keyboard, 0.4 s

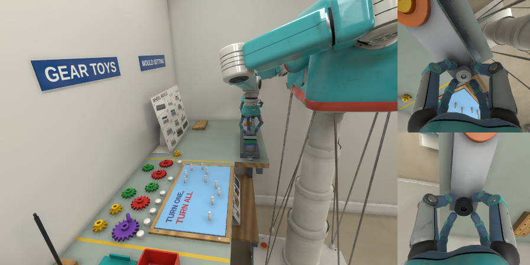R 268 346 1087, 0 100 0, -68 0 73, 44, tips 0 -29 123, 29 0 123, 0 29 123, -29 0 123. L 220 346 842, 1 100 0, 100 -1 1, 37, tips 0 26 123, 26 0 123, 0 -25 123, -26 0 123. Base. Camera 477, -3 37 93, 100 7 0

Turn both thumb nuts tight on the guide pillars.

R> q50 x1 L> a1 k1 q47
